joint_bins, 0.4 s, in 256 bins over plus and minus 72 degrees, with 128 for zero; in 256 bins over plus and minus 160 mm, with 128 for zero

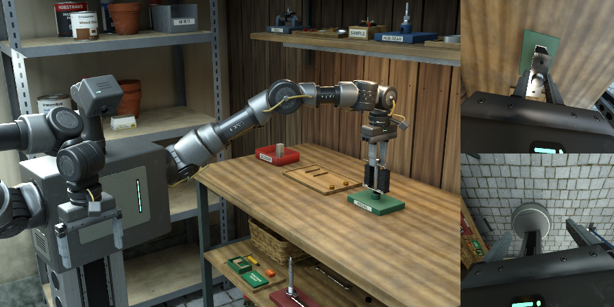R joints 138 29 -94 131 -74 44 -162, 351 -163 155, 0 0 -100, 0 -100 0, 110. L joints -41 139 -30 44 -34 79 -94, 436 770 153, 0 0 -100, -19 -98 0, 30. Torso joints 562. Base. Camera 1298 -552 679, -73 61 -30, 65 76 -4

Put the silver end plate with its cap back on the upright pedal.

128 128 128 128 128 128 128 255 128 127 130 130 128 125 128 0 128 128 128 128
